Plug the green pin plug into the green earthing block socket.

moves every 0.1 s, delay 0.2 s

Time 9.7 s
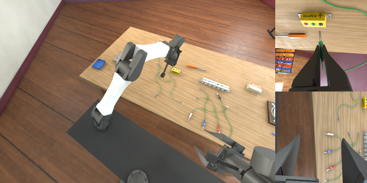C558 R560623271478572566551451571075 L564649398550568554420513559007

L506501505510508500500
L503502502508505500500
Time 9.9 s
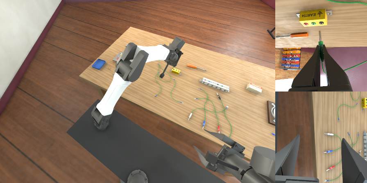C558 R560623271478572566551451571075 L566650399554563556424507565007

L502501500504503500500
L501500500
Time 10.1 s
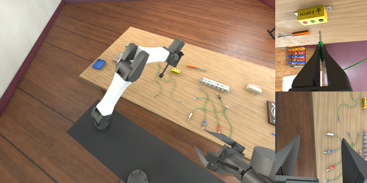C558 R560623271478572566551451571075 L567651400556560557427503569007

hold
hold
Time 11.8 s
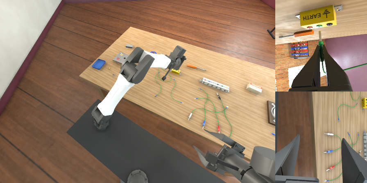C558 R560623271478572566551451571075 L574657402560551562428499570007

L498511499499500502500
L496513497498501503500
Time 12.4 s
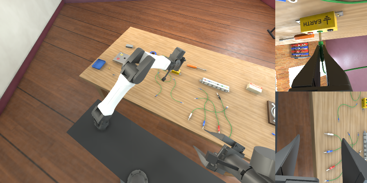C558 R560623271478572566551451571075 L574660402560551562429499570007

L489523490
hold
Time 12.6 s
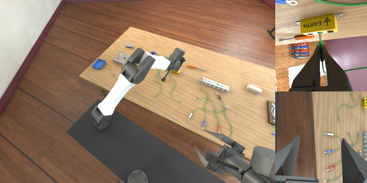C558 R560623271478572566551451571075 L574660402560551562429499570007

hold
L486528488491500510500
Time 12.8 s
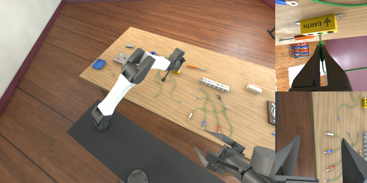C558 R560623271478572566551451571075 L574660402560550562428499570007

L483535485489501513500
L480540482489501513500
L477543479489501513500
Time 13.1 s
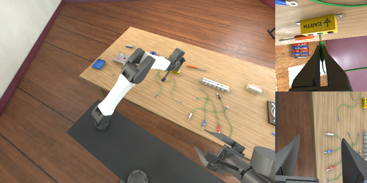C558 R560623271478572566551451571075 L574661402560552562428499570007

L471550475485500517500
L465556471481500522500
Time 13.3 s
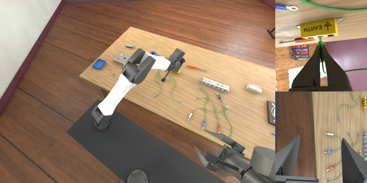C558 R560623271478572566551451571075 L574663402560552561429499570007

L458565465479501525500
L451573458477501527500
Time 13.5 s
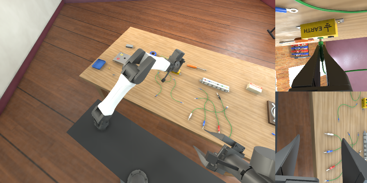C558 R560623271478572566551452571075 L573664402559553561428499570007

L447577454475501529500
L445576452474501531500
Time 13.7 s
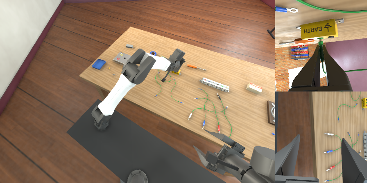C558 R560623271478572566551452571075 L573665402559554560429499570007

L445576451473501531500
L446573453474501530500
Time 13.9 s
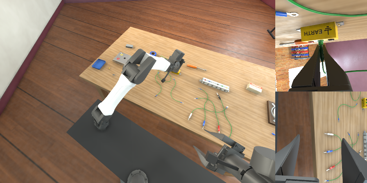C558 R560623271478572566551452571075 L573666401559555560429499570007

L456561462479501525500
L466547472484500519500
L477533480489500514500
L484522488492500509500
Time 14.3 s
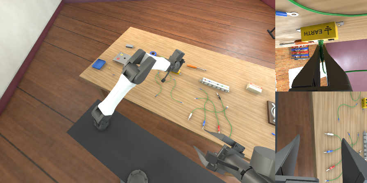C558 R560623271478572566551451571075 L573666402559554560429499570007

L490513494495500506500
L495506497498500503500
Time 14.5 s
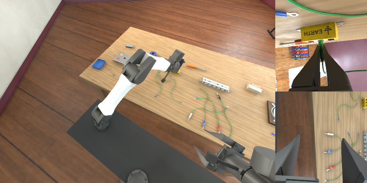C558 R560623271478572566551452571075 L574663403560551562428499570007

L500498501500500500500
L504491504502500497500
L505490504
L504491504503500497500
L504491504503500497500
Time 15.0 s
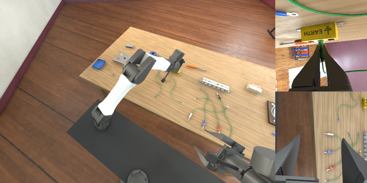C558 R560623271478572566551452571075 L574663403560551562428499570007

hold
L504491504502500497528
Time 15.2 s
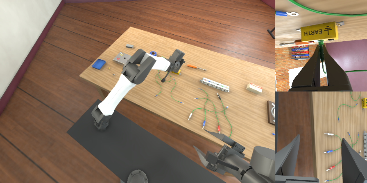C558 R560623271478572566551452571075 L574663403560551562429499570007

hold
hold
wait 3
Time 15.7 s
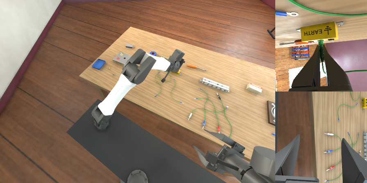C558 R560623270478572566551452571075 L574663403560551562429499570007

hold
L503493503502500498500
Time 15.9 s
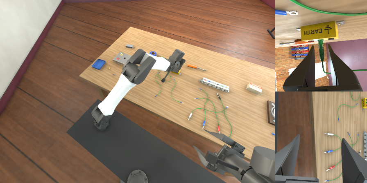C558 R560623271478572566551452571075 L574662403560551562429500570035

L502493501
L495492495
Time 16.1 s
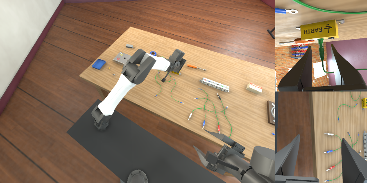C558 R560623271478572566551452571075 L575662403560550562429500570035

L486491488500500500500
L476485477498500503500
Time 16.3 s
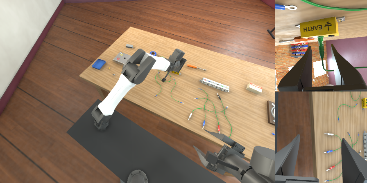C558 R560623271478572566551452571075 L574660403561549563429500570035

L470476468495500505500
L466469465492500507500
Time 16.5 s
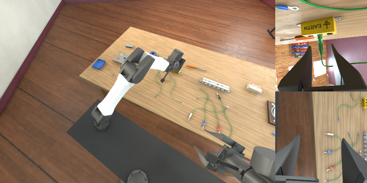C558 R560623271478572566551452571075 L570658399560550562429499570035

L467466465490500509500
L472468470490500510500
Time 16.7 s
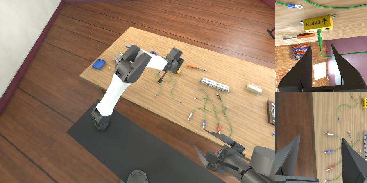C558 R560623271478572566551452571075 L564653393558555559429500570035

L479473476491500509500
L488483486494500506500
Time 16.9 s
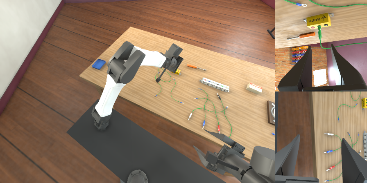C558 R560623271478572566551452571075 L559646387555563556429500570035

L495491494
hold
